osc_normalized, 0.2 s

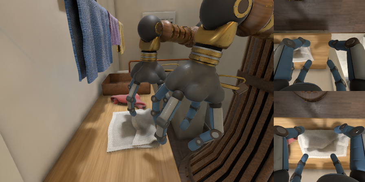R 511 137 945, 5 0 -100, 69 73 3, 126, tips 0 -73 179, 73 0 179, 0 72 179, -73 0 179. L 448 336 973, 26 0 -97, -69 70 -18, 85, tips 0 52 179, 52 0 179, 0 -52 179, -52 0 179. Base. Camera 534 632 1202, 3 -93 -36, -100 -2 -3

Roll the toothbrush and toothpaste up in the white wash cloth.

[0.029, 0.039, -0.020, -0.008, 0.028, 0.025, -0.39, 0.000, -0.018, 0.000, 0.016, 0.000, 0.000, 0.000, 0.019, 0.000, -0.016, 0.000, 0.000, 0.000, 0.000, 0.000, 0.000, 0.000, 0.000, 0.13, 0.000, 0.000, 0.000, 0.000, 0.000, 0.000, 0.000, 0.000, 0.000, 0.000, 0.000, 0.000, 0.000, 0.000, 0.000]
